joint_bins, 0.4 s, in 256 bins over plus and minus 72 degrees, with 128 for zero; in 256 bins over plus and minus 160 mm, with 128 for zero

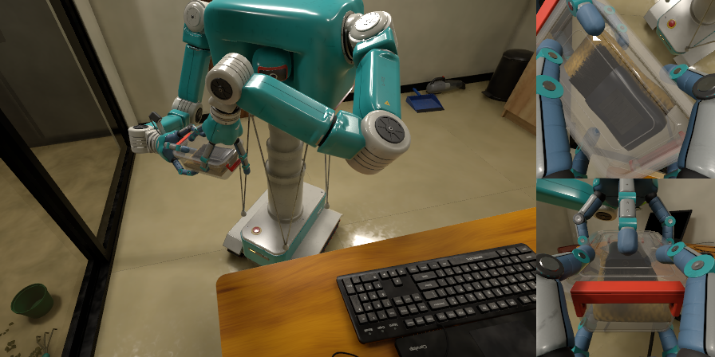R joints 24 9 -15 94 105 -69 66, 425 1 133, -5 99 12, 67 12 -73, 78, tips 0 -47 123, 46 0 123, 0 45 123, -45 0 123. L joints 67 37 -44 109 -96 95 -97, 421 68 151, -3 -34 -94, -99 -8 6, 86, tips 0 50 122, 78 0 121, 0 -50 122, -78 0 121. Torso joints 345. Camera 804 476 565, -60 -43 -67, -54 84 -4

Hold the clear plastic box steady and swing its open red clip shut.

128 128 128 128 128 128 128 128 128 128 128 128 129 128 127 128 128 128 128 128 128 128 128 128 128 128 128 135 128 147 131 128 128 128 128 97 139 128 128 128 128
